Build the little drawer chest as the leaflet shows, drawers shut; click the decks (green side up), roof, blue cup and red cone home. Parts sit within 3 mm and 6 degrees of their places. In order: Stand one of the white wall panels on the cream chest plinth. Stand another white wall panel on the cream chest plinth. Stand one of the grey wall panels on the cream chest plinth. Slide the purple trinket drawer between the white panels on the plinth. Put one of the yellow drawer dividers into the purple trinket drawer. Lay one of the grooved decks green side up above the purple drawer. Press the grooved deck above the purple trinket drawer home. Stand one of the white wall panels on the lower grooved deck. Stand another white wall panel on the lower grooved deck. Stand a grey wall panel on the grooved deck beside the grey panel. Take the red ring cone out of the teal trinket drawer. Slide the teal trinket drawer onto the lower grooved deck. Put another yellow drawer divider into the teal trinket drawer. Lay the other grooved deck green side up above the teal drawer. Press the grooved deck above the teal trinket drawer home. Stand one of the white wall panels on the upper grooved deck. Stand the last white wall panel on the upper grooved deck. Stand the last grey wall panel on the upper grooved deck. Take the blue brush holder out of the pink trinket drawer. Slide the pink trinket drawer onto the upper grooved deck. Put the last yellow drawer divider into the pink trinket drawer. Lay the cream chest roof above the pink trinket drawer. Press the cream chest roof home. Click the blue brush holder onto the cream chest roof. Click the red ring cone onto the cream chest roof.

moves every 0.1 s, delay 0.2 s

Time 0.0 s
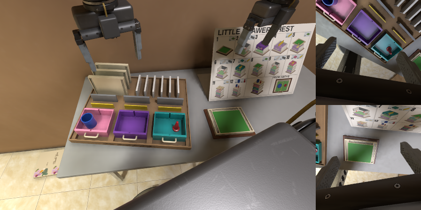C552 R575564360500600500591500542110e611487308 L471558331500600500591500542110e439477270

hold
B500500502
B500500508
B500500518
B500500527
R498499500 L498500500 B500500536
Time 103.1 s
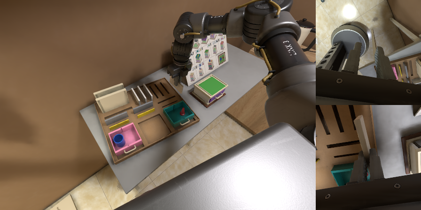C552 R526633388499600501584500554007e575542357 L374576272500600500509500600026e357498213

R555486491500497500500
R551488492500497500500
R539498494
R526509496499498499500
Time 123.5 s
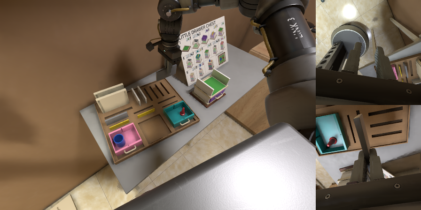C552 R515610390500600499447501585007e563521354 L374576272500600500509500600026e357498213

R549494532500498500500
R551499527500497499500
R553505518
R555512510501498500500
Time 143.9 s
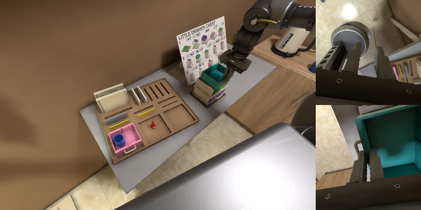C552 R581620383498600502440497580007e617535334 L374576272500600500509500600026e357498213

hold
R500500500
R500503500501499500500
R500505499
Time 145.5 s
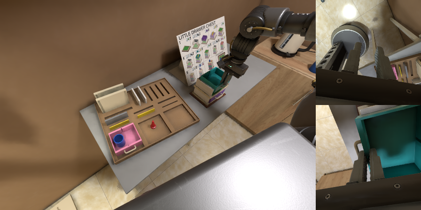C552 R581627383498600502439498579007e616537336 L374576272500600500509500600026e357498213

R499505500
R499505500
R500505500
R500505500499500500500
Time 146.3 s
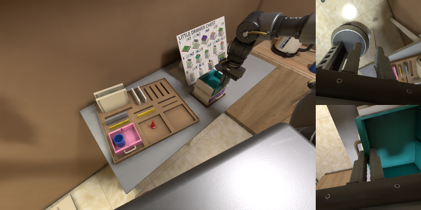C552 R581631383499600500439499579007e614539337 L374576272500600500509500600026e357498213

R500503500
R500502500
hold
hold
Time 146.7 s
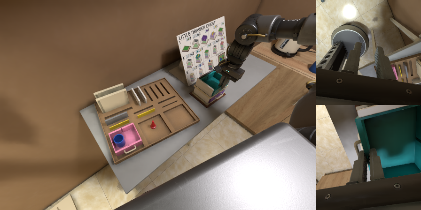C552 R581633383499600500439499579007e614540338 L374576272500600500509500600026e357498213

R499501500500500500510
R500501500500500500506
hold
R500501500
hold
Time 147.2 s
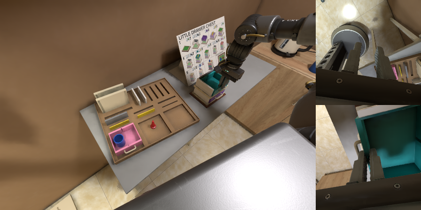C552 R581634383500600500439500579017e614540338 L374576272500600500509500600026e357498213

hold
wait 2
R500494500
R499487500
R499477500
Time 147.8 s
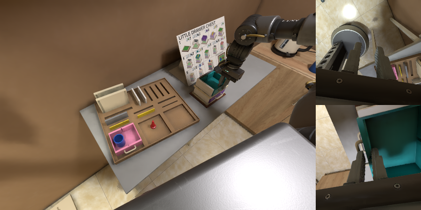C552 R581633383500600500439500579013e614539338 L374576272500600500509500600026e357498213

R497472499500500500509
R487475496500501499500
R474483492
R459490489499502500500
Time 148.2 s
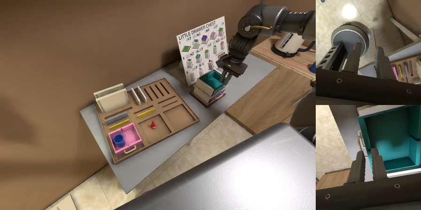C552 R580625383499600501439499579016e615537337 L374576272500600500509500600026e357498213

R450493486499503500500
R444495484
R443495483500502500500
R442497483500503501500
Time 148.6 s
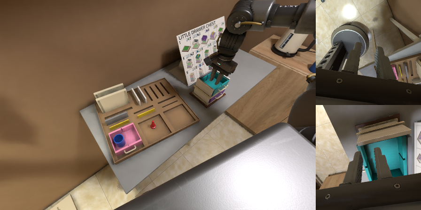C552 R564621379500600500442500581022e609534340 L374576272500600500509500600026e357498213

R442499483500503501500e461493519
R442503484499503500500e457493519
R442506484499502500500e452498519
R443510484500502500500e452502517
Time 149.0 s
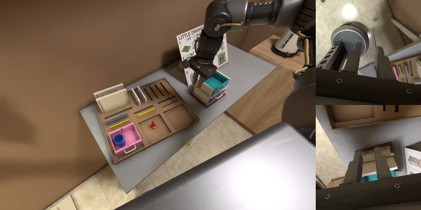C552 R541620372500600501445500583022e596532348 L374576272500600500509500600026e357498213

R443513484500503501500e450505515
R445516484500503501500
R446519484500503501500
R446521485500502500500
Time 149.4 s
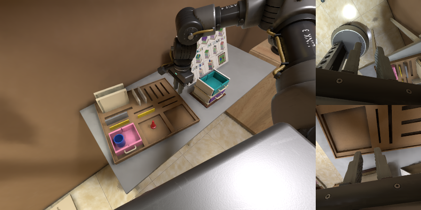C552 R516625365500600500448500586022e571532356 L374576272500600500509500600026e357498213

R446522485500502500500
R449520486500502500500e449514502
R456519487500502501500e456514499
R467521490500502501500e466515498
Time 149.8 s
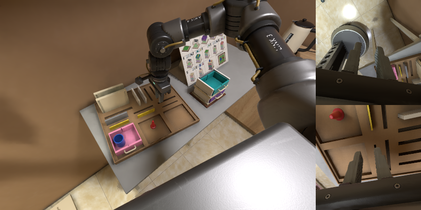C552 R495633359501600500451500587022e550539359 L374576272500600500509500600026e357498213

R479524493
R490521498
R497517500
R500510500
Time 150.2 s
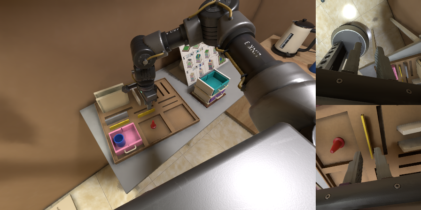C552 R485642357500600500453500588022e539545358 L374576272500600500509500600026e357498213

hold
hold
hold
R500505500
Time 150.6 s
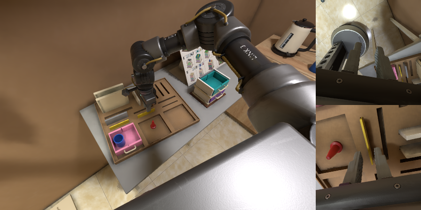C552 R485644357500600500453500588022e539547358 L374576272500600500509500600026e357498213

R501511501501500500500
R501518500
R501521500
R500520500
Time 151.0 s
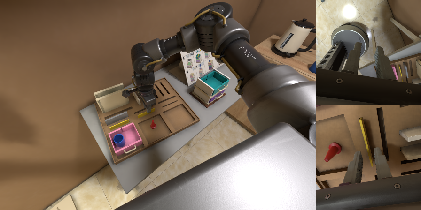C552 R485647357500600500453499588022e538548358 L374576272500600500509500600026e357498213

R500515500
R500508500
hold
hold
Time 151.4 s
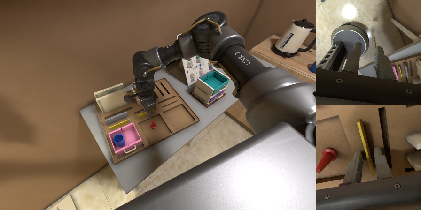C552 R485654357500600501453499588022e537554358 L374576272500600500509500600026e357498213

R500500500500500500478
hold
hold
hold
hold
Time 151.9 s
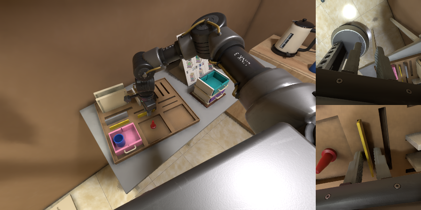C552 R485654357500600501453499588007e537554358 L374576272500600500509500600026e357498213

hold
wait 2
R500493500
R500486500
R501477500
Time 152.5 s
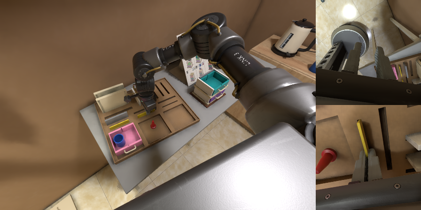C552 R485654357500600501453499588003e537553358 L374576272500600500509500600026e357498213

R505472501500502500500e508479501
R514472505500506500500e516477502
R524477509500511500500
R534478513499516500500
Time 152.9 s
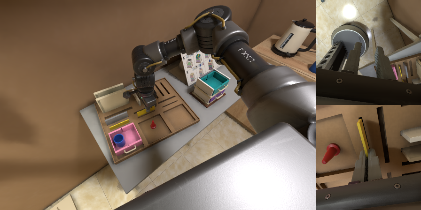C552 R485646357500600501453499588003e539548358 L374576272500600500509500600026e357498213

R539478515499519500500
R542475517500520500500
R543475517500521500500
R544475517500521500500
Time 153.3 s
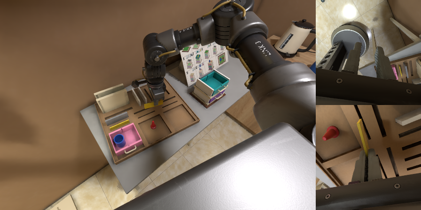C552 R497638361500600500471499596003e552543359 L374577272500600500509500600026e357499213

R544476517499521500500e540480492
R544478517500521499500e536477490
R545480518500521499500e538479488
R546482518500521500500
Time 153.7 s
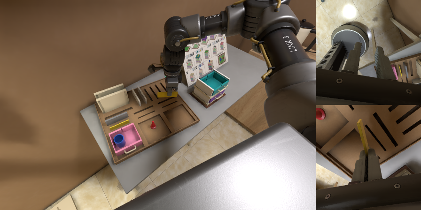C552 R516627369499600500503500600003e573534356 L374577272500600500509500600026e357499213

R546485518499520500500
R547488518500520500500
R547491518500521499500
R548493519500521499500
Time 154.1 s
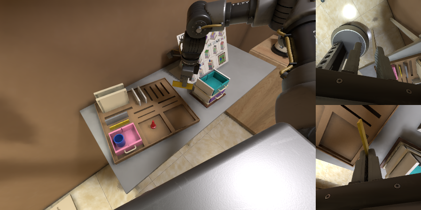C552 R534620376499600500531500595003e588531351 L374576272500600500509500600026e357498213

R548495519500521499500e528501487
R548497519500521500500e526501487
R549498519500520500500e523503488
R546499518500519500500e520504489
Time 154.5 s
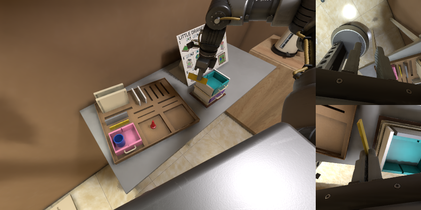C552 R551618382500600500554500584003e597532347 L374576272500600500509500600026e357498213

R542500517501518499500
R532507513501514499500
R522514508500509499500
R511518504
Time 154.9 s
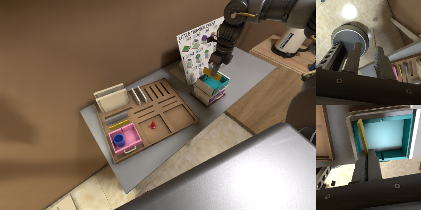C552 R569617389499600500574500567003e605533343 L374576272500600500509500600026e357498213

R503516502
R500510500
hold
hold
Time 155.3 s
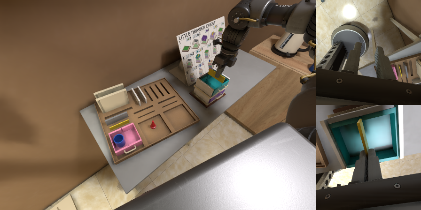C552 R575623392500600500579500561003e606537343 L374576272500600500509500600026e357498213

hold
hold
R499501500
R499503499500501501500
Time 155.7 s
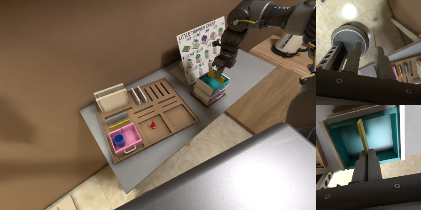C552 R575624392500600500579500561003e606537343 L374576272500600500509500600026e357498213

R499505499
R500505499
R500505500
R500500500
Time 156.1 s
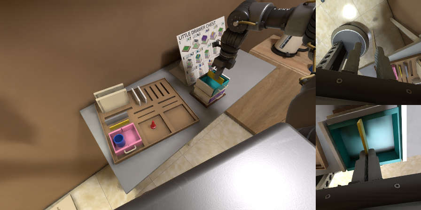C552 R575626391499600500580500560003e607538343 L374576272500600500509500600026e357498213

hold
hold
hold
hold
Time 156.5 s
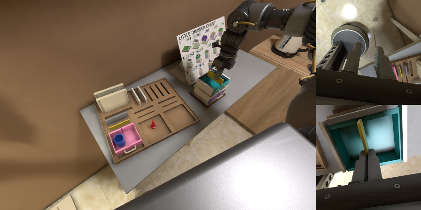C552 R575626391499600500580501560003e607538343 L374576272500600500509500600026e357498213

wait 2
R501500500
hold
R501501500
R501503499
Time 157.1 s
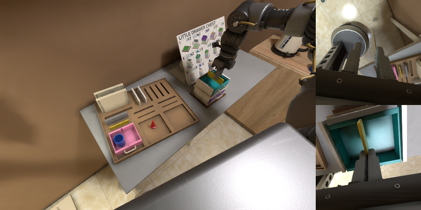C552 R575626391499600500580500560003e607538343 L374576272500600500509500600026e357498213

R501505499
R500505500
R500505500
R500506500
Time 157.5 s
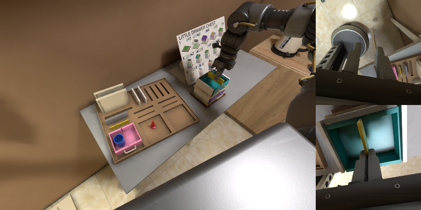C552 R575627391499600500580500560003e607539343 L374576272500600500509500600026e357498213

R500506500
R500506500
R500505500
R500506500
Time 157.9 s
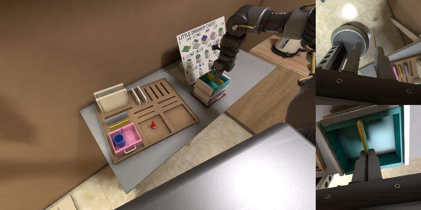C552 R575629391499600500580501560003e607540343 L374576272500600500509500600026e357498213

R500506500
R500506500
R500505500
R500506500
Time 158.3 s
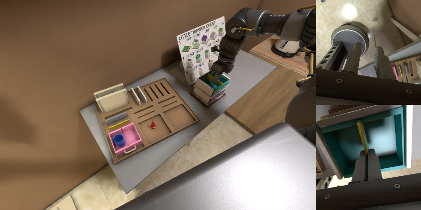C552 R575632391499600500580500560003e606541344 L374576272500600500509500600026e357498213

R500506500
R500505500
R500504500
R499504500
